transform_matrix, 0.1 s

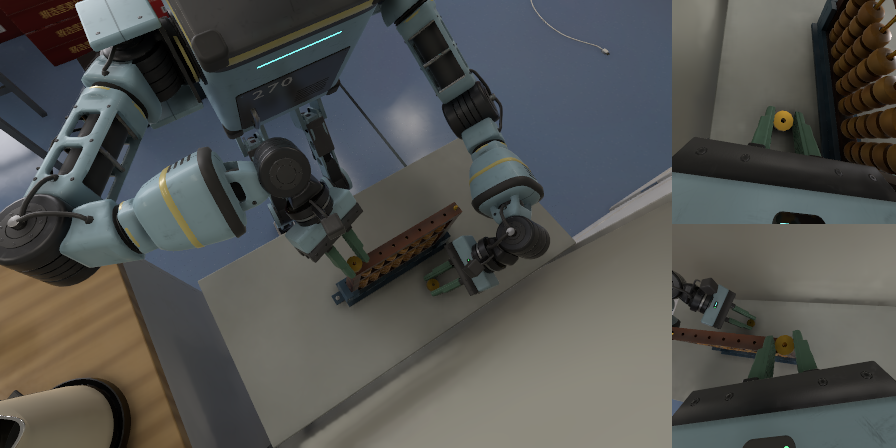R 519 -103 1032, 63 21 -75, 31 -95 0, 25. L 604 57 839, -11 -65 -75, -98 17 0, 25. Base. Camera 649 -208 1595, -34 19 -92, 51 86 -1
right matrix: 0.711 0.315 0.628 0.519 0.234 -0.949 0.210 -0.103 0.663 -0.002 -0.749 1.032; gripper: 0.025
left matrix: -0.133 -0.985 -0.112 0.604 -0.737 0.173 -0.654 0.057 0.663 -0.005 -0.749 0.839; gripper: 0.025
base: 0.000 0.000 0.000

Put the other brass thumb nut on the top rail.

right matrix: 0.711 0.315 0.629 0.520 0.235 -0.949 0.210 -0.102 0.663 -0.002 -0.749 1.031; gripper: 0.001
left matrix: -0.133 -0.985 -0.110 0.604 -0.737 0.172 -0.653 0.057 0.662 -0.005 -0.749 0.839; gripper: 0.000
